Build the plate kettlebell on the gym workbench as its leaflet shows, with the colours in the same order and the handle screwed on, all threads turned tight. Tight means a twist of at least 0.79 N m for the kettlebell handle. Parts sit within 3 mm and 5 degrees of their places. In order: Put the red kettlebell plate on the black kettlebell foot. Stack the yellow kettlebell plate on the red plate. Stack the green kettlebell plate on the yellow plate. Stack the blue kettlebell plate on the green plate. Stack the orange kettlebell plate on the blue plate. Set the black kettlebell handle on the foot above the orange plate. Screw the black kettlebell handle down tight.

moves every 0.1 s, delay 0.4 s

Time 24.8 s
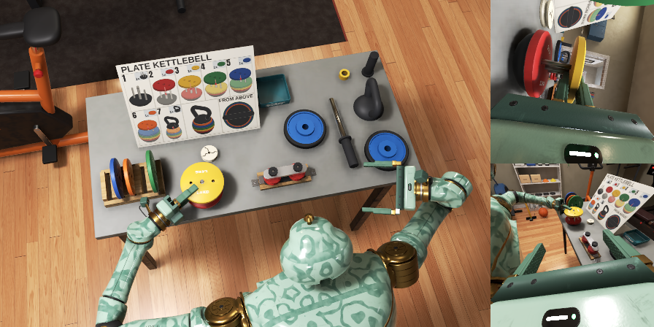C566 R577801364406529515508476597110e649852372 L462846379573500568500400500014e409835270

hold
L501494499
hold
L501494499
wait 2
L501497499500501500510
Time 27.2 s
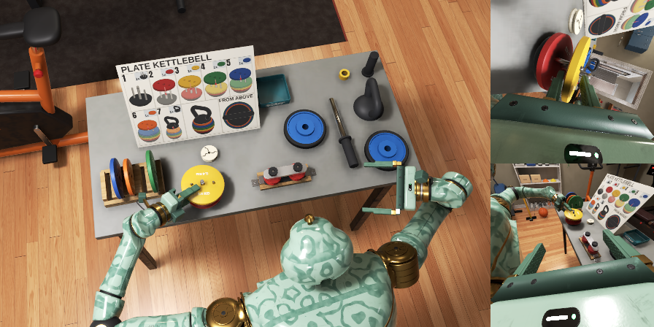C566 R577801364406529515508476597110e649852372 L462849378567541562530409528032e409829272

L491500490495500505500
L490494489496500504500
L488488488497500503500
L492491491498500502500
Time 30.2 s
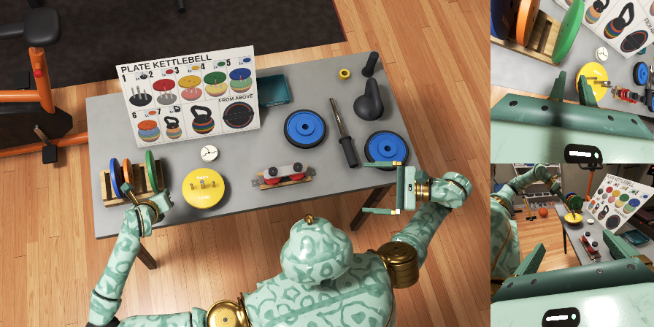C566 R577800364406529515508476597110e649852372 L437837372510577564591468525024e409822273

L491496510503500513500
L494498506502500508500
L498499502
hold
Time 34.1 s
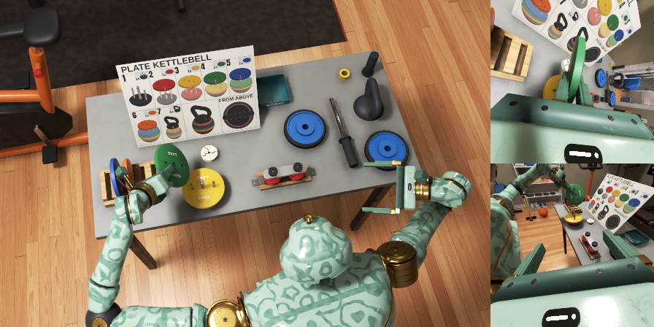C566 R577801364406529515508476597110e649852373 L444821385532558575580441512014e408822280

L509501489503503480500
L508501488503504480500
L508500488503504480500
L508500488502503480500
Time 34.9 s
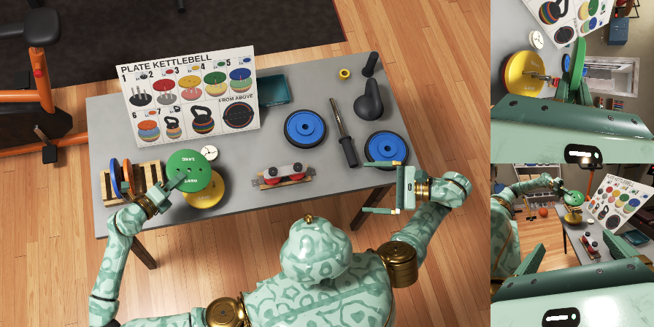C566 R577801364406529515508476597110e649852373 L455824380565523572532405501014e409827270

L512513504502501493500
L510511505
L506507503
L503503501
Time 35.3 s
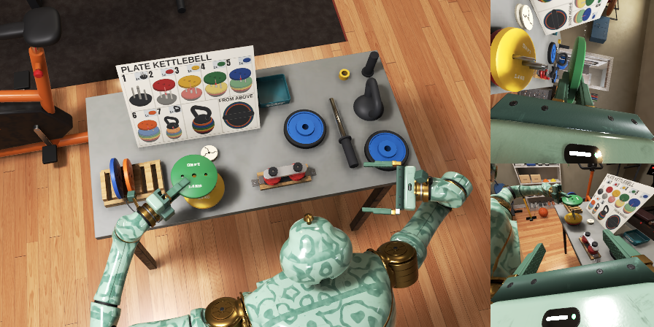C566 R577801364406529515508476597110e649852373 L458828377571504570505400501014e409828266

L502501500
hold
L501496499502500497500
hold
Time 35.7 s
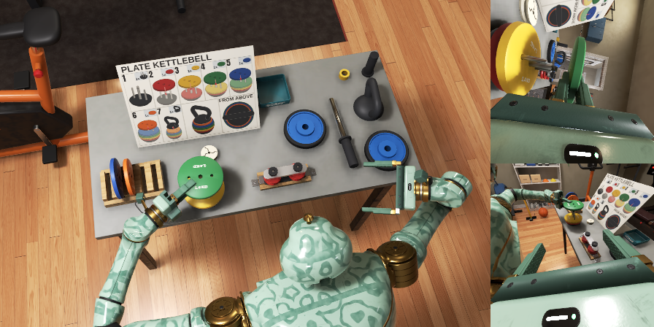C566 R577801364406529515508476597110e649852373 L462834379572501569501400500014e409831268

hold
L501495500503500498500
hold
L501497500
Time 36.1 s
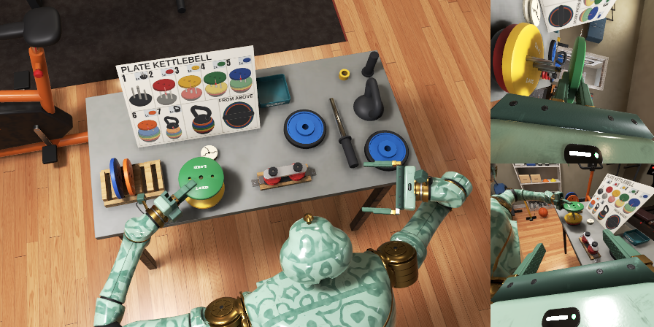C566 R577801364406529515508476597110e649852373 L462836379572500569500400500014e409832269

L501498500501501499500
L501501500501502499500
L501503500502501499500
L501505499
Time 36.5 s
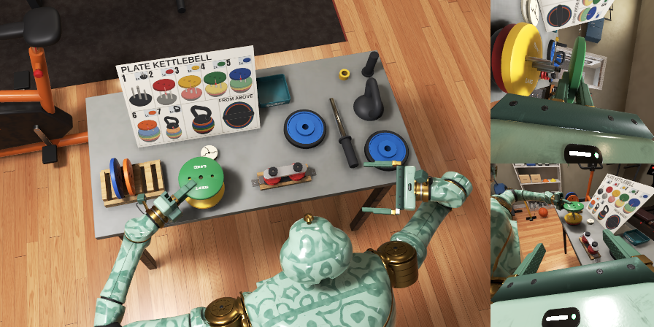C566 R577801364406529515508476597110e649852373 L462836379572499570499400499014e409832269

L501505499
L501504499
L501505500
L501505500
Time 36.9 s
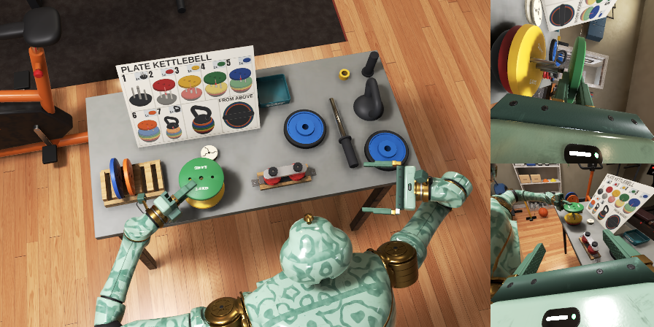C566 R577801364406529515508476597110e649852373 L462837379573500568500400500014e409833270

L501506499
L501503499
L501499500
hold
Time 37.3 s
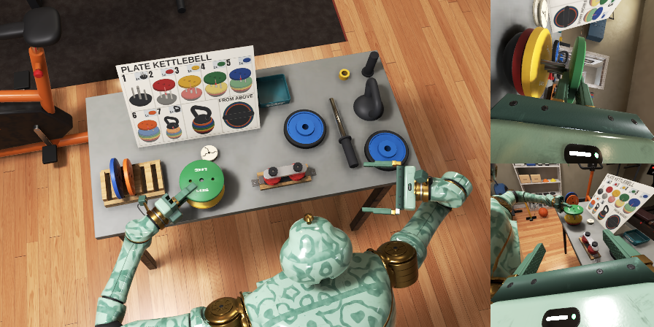C566 R577801364406529515508476597110e649852373 L462842379573500568500400500014e409834270

hold
hold
hold
hold
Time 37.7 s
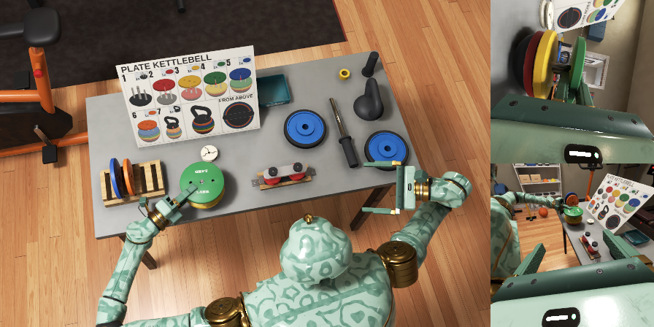C566 R577801364406529515508476597110e649852373 L462845379573500568500400500014e409835270

L501494499
L501493499
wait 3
L501498500500500500510
hold
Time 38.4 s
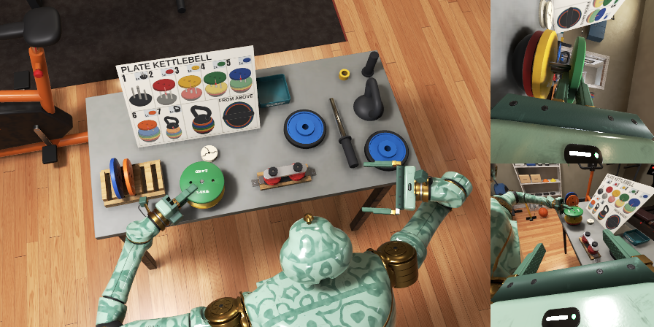C566 R577801364406529515508476597110e649852373 L462844379573500569500400500014e409835270

hold
hold
L502497500499500501500
L502497500495500506500
L502499500491500509500
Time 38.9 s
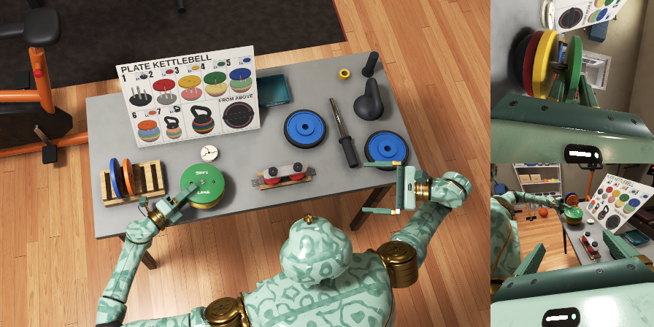C566 R577800364406529515508476597110e649852373 L462845379573502568501400501026e409835270

L502501499490500511503
L501503498489500511506
L499504497488500512500
L497503496489499512500
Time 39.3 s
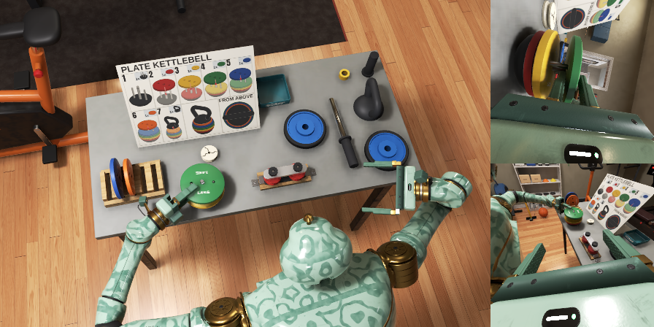C566 R577801364406529515508476597110e649852373 L462845379573504568503400503025e409834270

L494502494490499510500
L492501492491500509500
L492500492493500508500
L492499492494500507500
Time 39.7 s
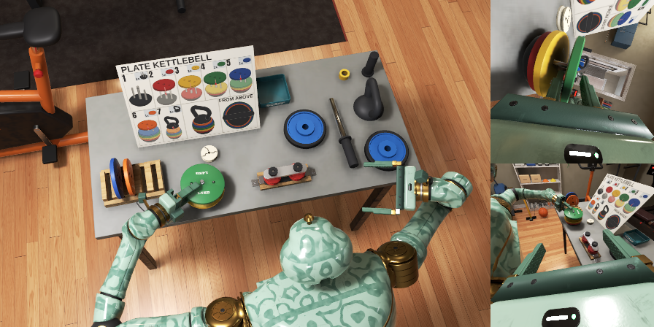C566 R577801364406529515508476597110e649852373 L462847379570530565522404520032e409831272

L491500491494500506500
L491500491494500505500
L492499491495500505500
L491496490496500505500
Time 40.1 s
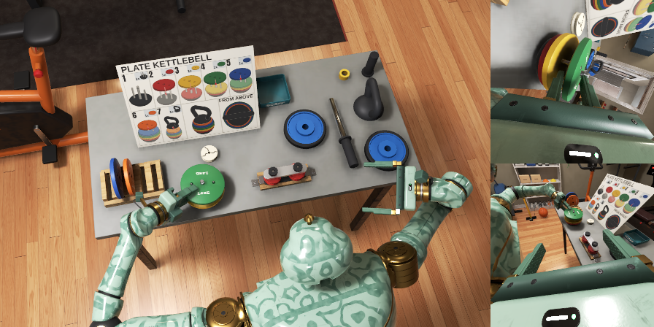C566 R577801364406529515508476597110e649852373 L460848377565546561534411532031e409829272

L489490488496500505500
L490489489497500503500
L495494494
hold
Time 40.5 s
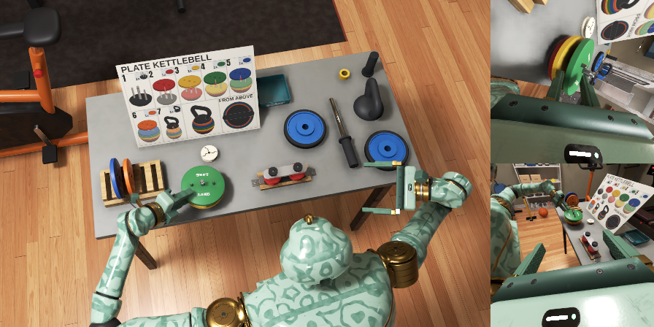C566 R577801364406529515508476597110e649852373 L456848374560556556541417539031e409827271

hold
hold
hold
L500501499
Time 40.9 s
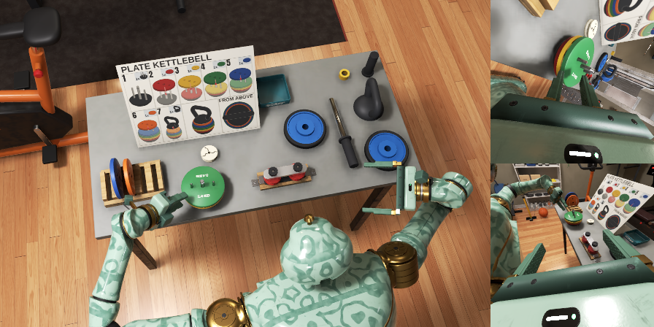C566 R577800364406529515508476597110e649852373 L452845370558561554545421542031e409826269

hold
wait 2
L491498499502501506500
L481496499504501512500
L475494499505501516500
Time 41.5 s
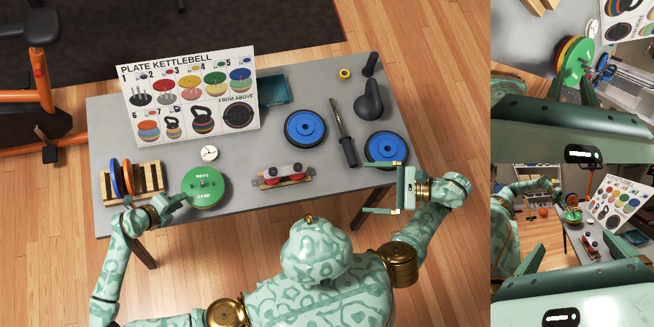C566 R577801364406529515508476597110e649852373 L452845370558561554545421542031e409826269

L474494499505501517497
L474494499505502517500
L473493499505502517500
L473492499505501518500
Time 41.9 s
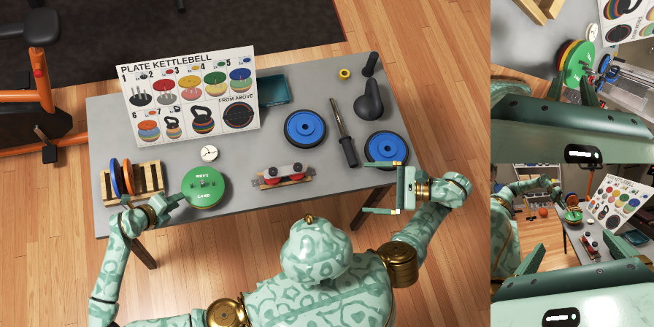C566 R577801364406529515508476597110e649852373 L450845370555563555549423540031e409825268

L473492499505501518500
L473492499505501518500
L472491499504501518496
L472490500504501518500
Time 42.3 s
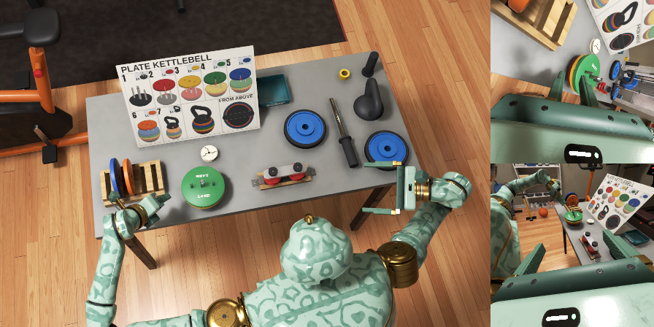C566 R577800364406529515508476597110e649852373 L439843369540571558568434533028e409824267

L472490500504502518500
L472491501503502518500
L472492502503501518500
L473493505503501518500e499497500
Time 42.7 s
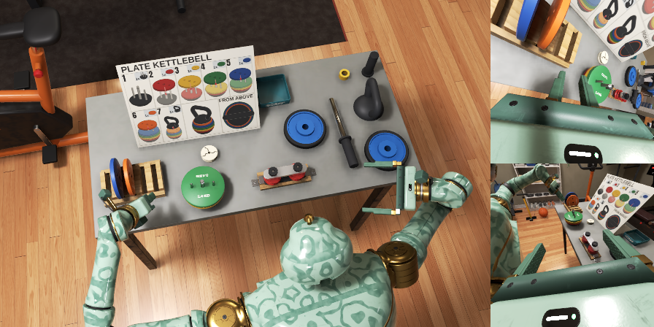C566 R577800364406529515508476597110e649852373 L425839369520575563585454527024e409823266

L473494506503501517500e499496503
L475496508502501516500
L479499508501501513500
L488499505501501507500
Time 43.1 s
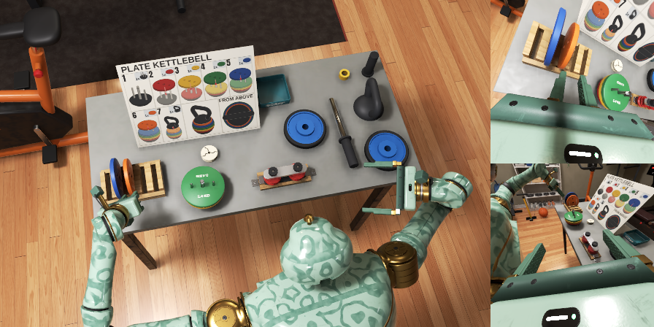C566 R577800364406529515508476597110e649852373 L413836370502574567595477523024e409823266

hold
hold
hold
L500505505
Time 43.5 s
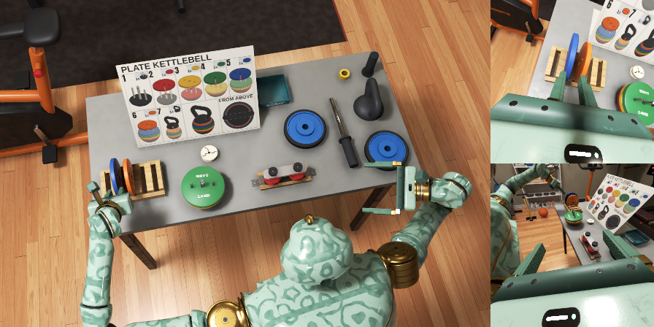C566 R577801364406529515508476597110e649852372 L403834373487571569598498520024e409822267

L499510510500499501500
L497514514
L497516515
L497516515
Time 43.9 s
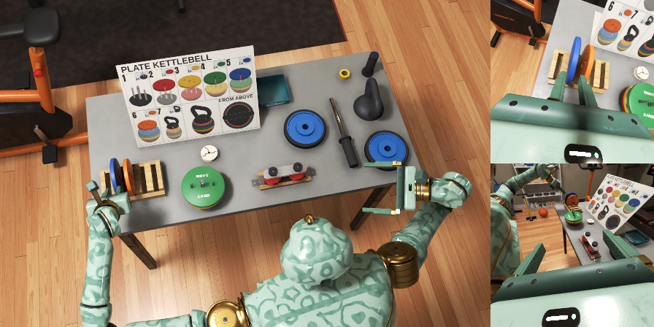C566 R577800364406529515508476597110e649852373 L402834373486571569598500520024e409822267

L497515515
L498513514
L498510510
L499506505
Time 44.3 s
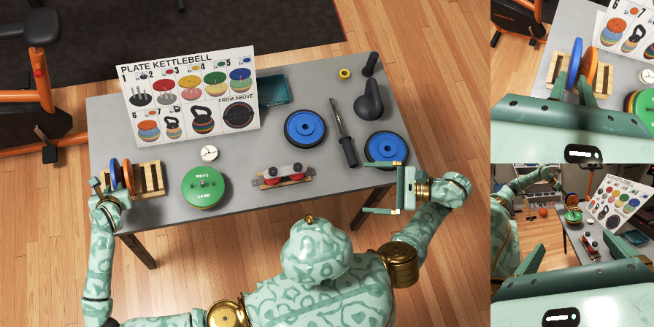C566 R577800364406529515508476597110e649852373 L401840379485571569598500520024e409823271

hold
hold
L500499500500500500476
hold
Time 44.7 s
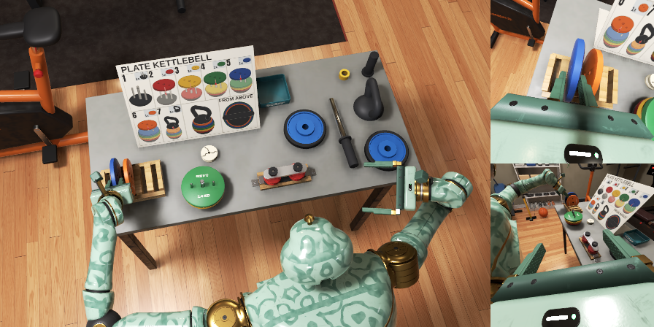C566 R577800364406529515508476597110e649852373 L400846385485571569598500520024e408825276

hold
hold
hold
hold
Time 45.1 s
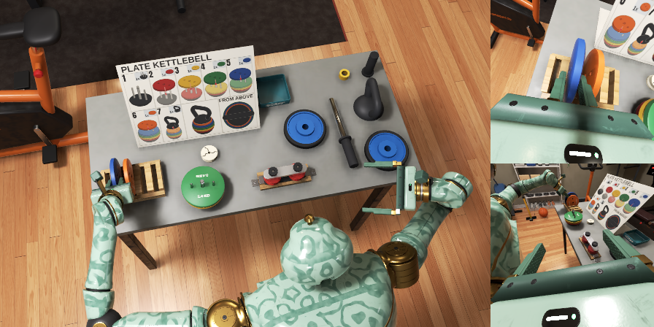C566 R577800364406529515508476597110e649852373 L400846385485571569598500520024e408825276

L501490495
L502480490
L503464484
L505452480
L504442475506499499500
L503441473509498496500
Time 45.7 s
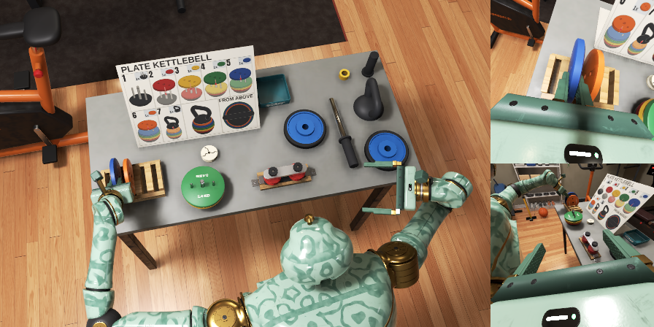C566 R577801364406529515508476597110e649852372 L400846385486571569598500520014e408825276

L505447473511497493500
L510456475511498489500
L516467482509500485500
L520477489508501483500
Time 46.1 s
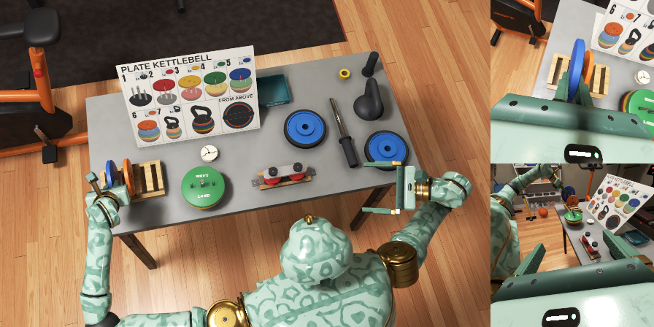C566 R577800364406529515508476597110e649852373 L401831377487572568598499521014e409822273

L525485497507502482500
L527490501506502481500
L529494504505504481500
L530497506504505481500
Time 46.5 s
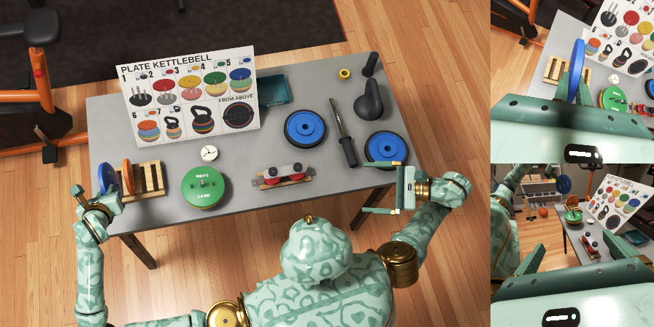C566 R577800364406529515508476597110e649852373 L404815368496565576596481522014e409820266

L531499508503505481500
L533499509503505481500
L532500508503506482500
L532501507503506481500
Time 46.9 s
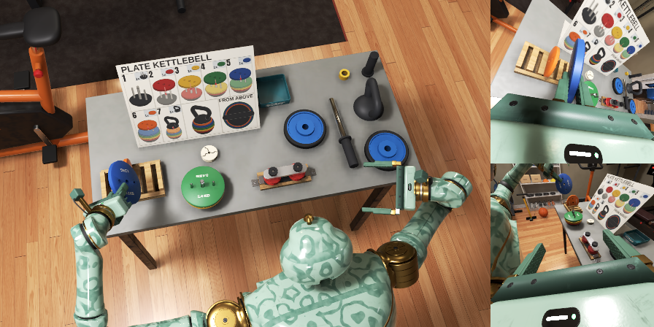C566 R577800364406529515508476597110e649852373 L415813368516559579587454517014e410820264

L531502506503506481500
L531502505502506481500
L530503503502506480500
L529503502502505480500
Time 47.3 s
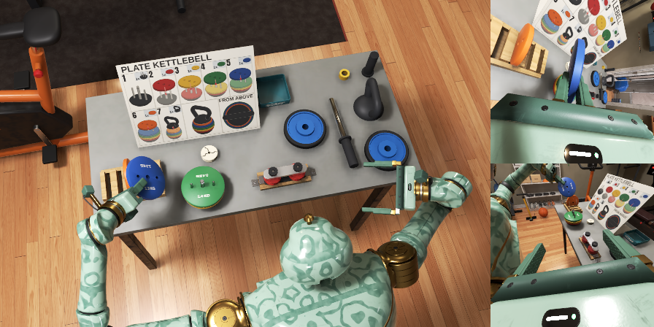C566 R577801364406529515508476597110e649852373 L428815373537551578572432510014e409822265

L526504501502504480500
L524504500501504480500
L522506499501504480500
L521508499501503479500
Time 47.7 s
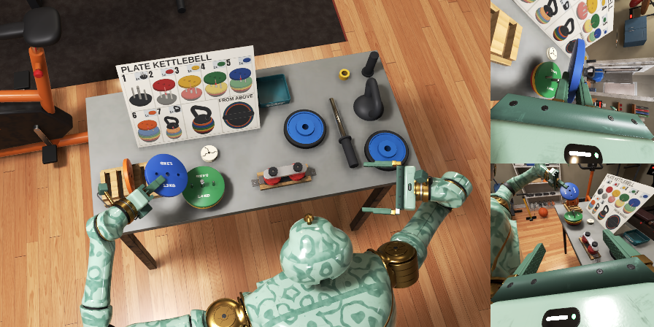C566 R577801364406529515508476597110e649852373 L441819376556537574552414504014e409823266

L520511500502502479500
L520514502502501481500
L518515505501501487500e498505507
L514514507501501493500e499507511
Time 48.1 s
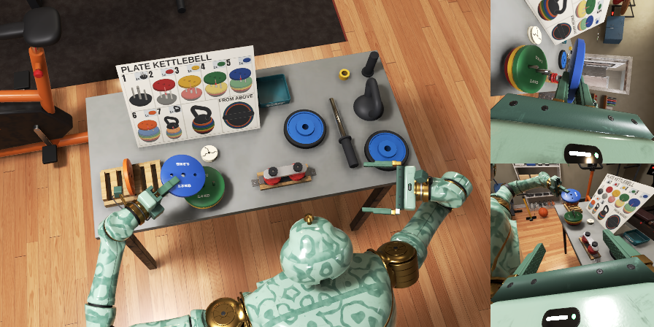C566 R577801364406529515508476597110e649852373 L451823376568520570526404501014e409825266

L510509505e499506509
L506508502
L503503500
L501502500
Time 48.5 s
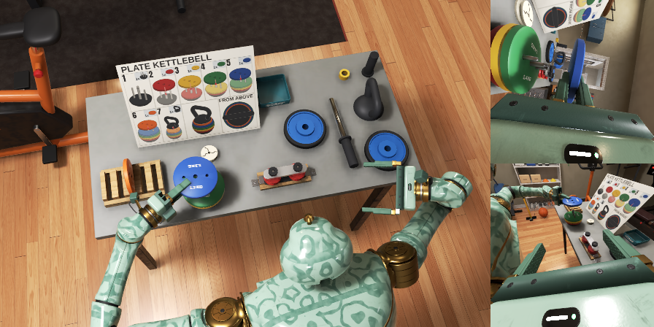C566 R577801364406529515508476597110e649852373 L459830378572502570502400501014e409828267

hold
hold
hold
L501495499502500498500
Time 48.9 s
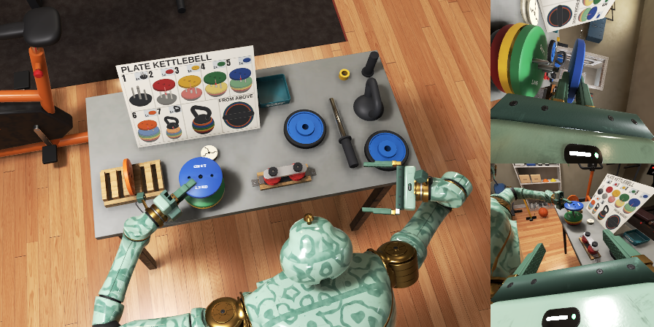C566 R577801364406529515508476597110e649852373 L462835379572501569500400501014e409829269

L501496499
L502498498503500498500
L502500498503501498500
L501502498
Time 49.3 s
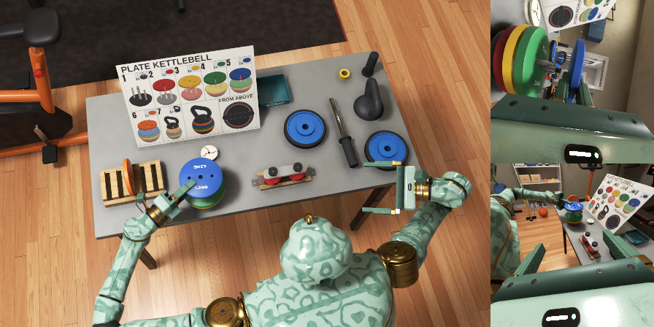C566 R577801364406529515508476597110e649852373 L462836379572501569500400501014e409830270

L501504499
L501505499
L501505500
L501504500
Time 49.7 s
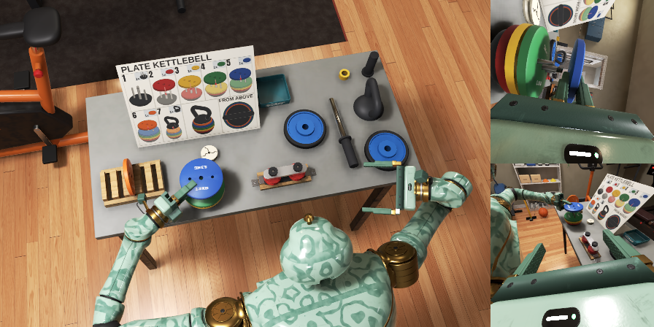C566 R577801364406529515508476597110e649852373 L462837379573499569500400499014e409830269

L501505499
L500506499
L500506499
hold
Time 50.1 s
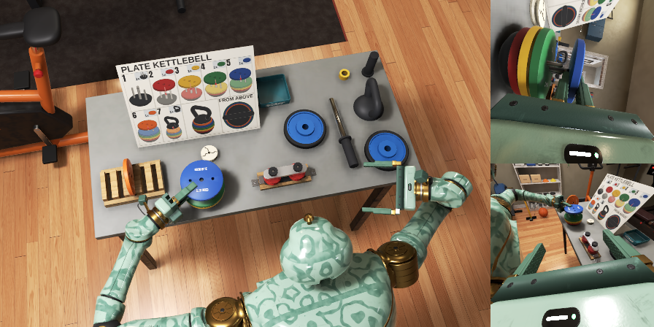C566 R577801364406529515508476597110e649852373 L462841379573499568500400499014e409831270

hold
hold
L501496499
L501498499500500500510
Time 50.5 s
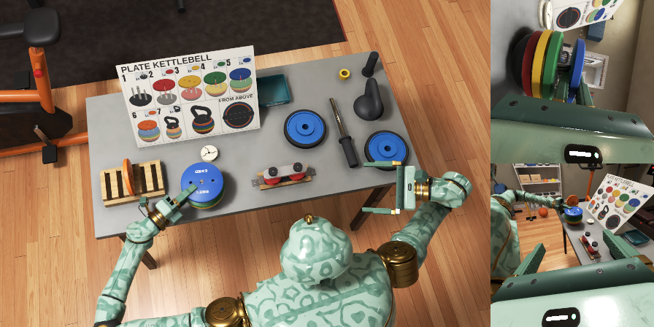C566 R577801364406529515508476597110e649852373 L462844379573499569499400499014e409832270

L501498499500500500505
L501498499500500500497
L500496498497500502500
L498495497494500507503
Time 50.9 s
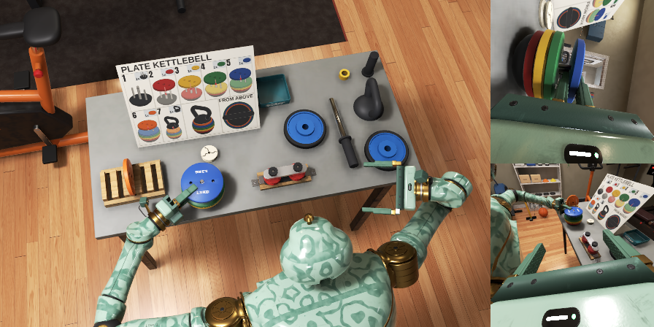C566 R577801364406529515508476597110e649852373 L462845379573499569500400499015e409832270

L496496494492500509500
L493497492491500510500
L491498490490500510500
L489499489490500511500
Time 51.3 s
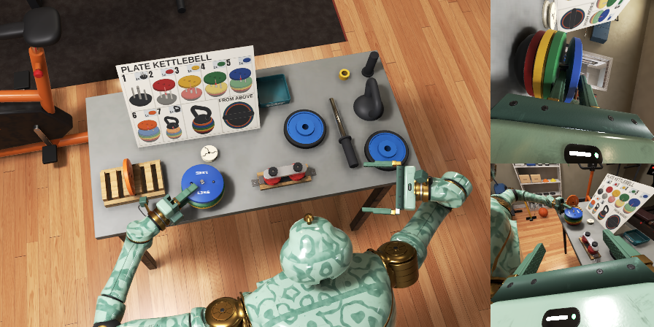C566 R577801364406529515508476597110e649852373 L462845379573506568504400504027e409831270

L489498489490499511500
L490498490490499511500
L491499491490500511500
L491498490490500511500
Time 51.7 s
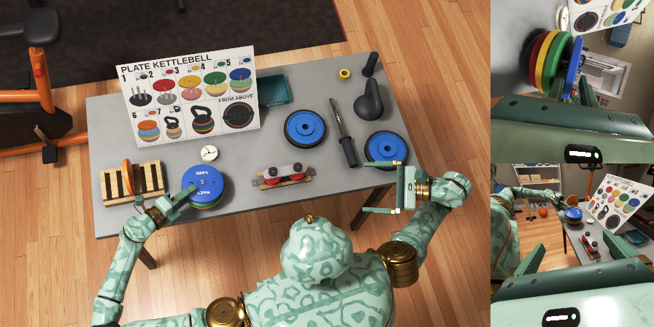C566 R577801364406529515508476597110e649852373 L460845377571525566518403518027e409828269

L489493489490500510500
L488489488492500509500
L492492492495500505500
hold
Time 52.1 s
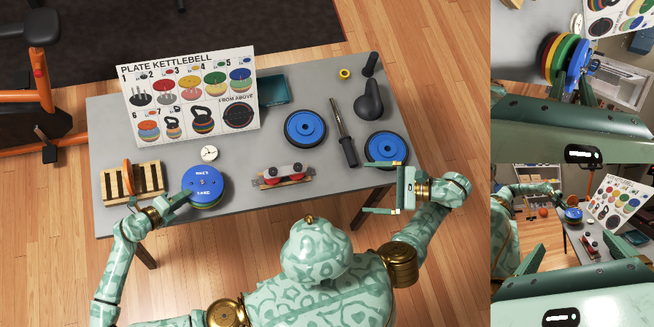C566 R577801364406529515508476597110e649852373 L456845373565546561533411531027e409826267

hold
hold
L493499500502501506500
L486499501504501513500
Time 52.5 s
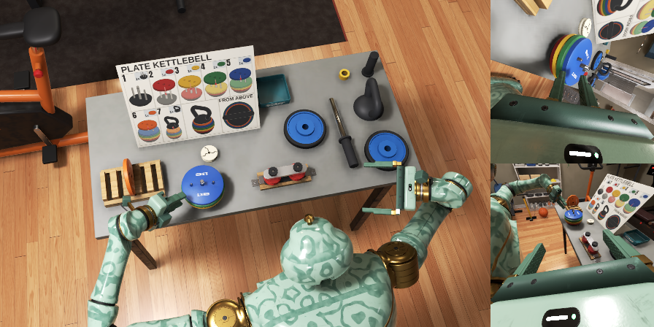C566 R577801364406529515508476597110e649852373 L452842369559557556542418539026e409824267

L481499501504501516500
L479499501504501517500
L478498502505501518500
L478497502505501518500
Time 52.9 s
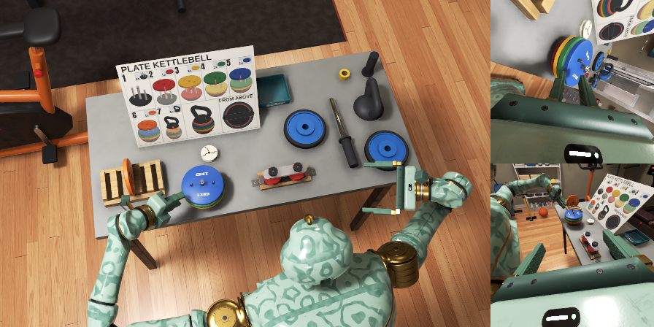C566 R577801364406529515508476597110e649852373 L450842370557560557547420538026e409824267

L478497502504501518500
L478497502504501518500
L478496502504501519500
L478495502504501518500
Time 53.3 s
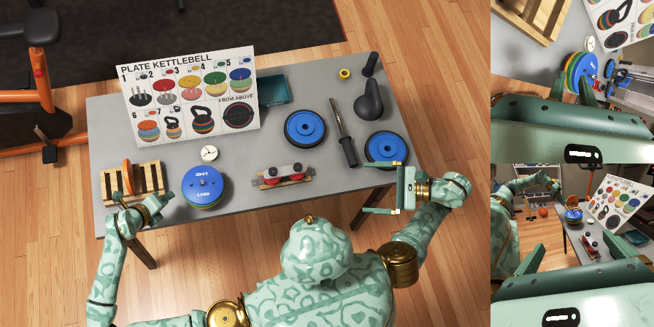C566 R577801364406529515508476597110e649852373 L441842370542568560566432531026e409823267

L478495502503501518500
L477495503503501518497
L477495504503501518500
L478495504503501518500
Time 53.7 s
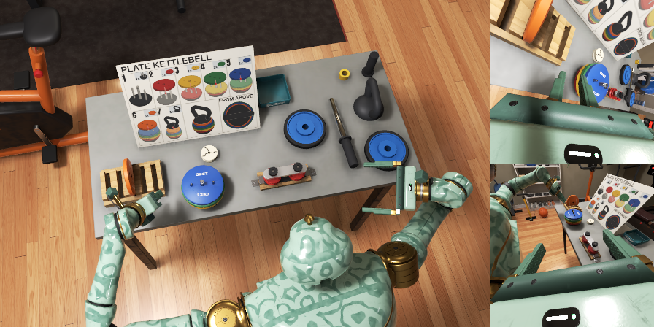C566 R577800364406529515508476597110e649852373 L431840371524573564582450526026e409823267

L478495504503501518500
L477495505502501519500
L479497507502500517500e499497503
L482498507501500514500e499496503
